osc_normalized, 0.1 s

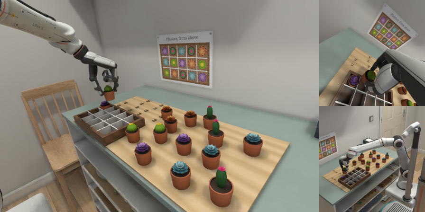R 565 379 142, 1 0 -100, 99 -11 1, 28, tips 21 33 177, 21 101 178, 9 63 92, -14 60 82, -31 59 74. Base. Camera 201 -396 375, 61 70 -39, 72 -68 -10

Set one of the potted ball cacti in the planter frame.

[-0.121, -0.028, -0.006, 0.000, -0.001, 0.047, 0.82, 0.000, 0.000, 0.000, 0.000, 0.000, 0.000, 0.000, 0.000, 0.000, 0.000, 0.000, 0.000, 0.000, 0.000, 0.000, 0.000, 0.000, 0.000]
